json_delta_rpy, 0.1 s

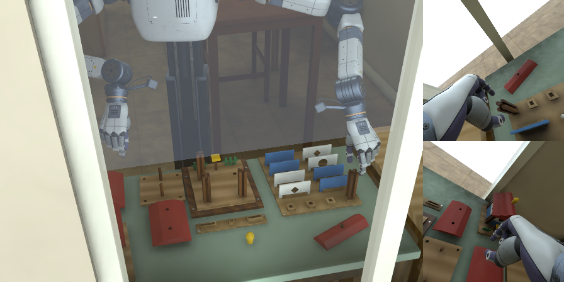R 548 -108 200, 0 0 -100, 100 0 0, 11, tips 15 28 125, 15 65 125, 6 43 74, -10 40 66, -21 39 59. L 525 562 131, 0 0 -100, -94 -35 0, 31, tips 15 -15 124, 15 -78 125, 6 -44 74, -10 -40 66, -21 -39 60. Base. Camera 1729 257 1066, -81 -8 -57, -6 100 -4

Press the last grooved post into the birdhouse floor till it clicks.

{"right": {"grip": 0.11}}
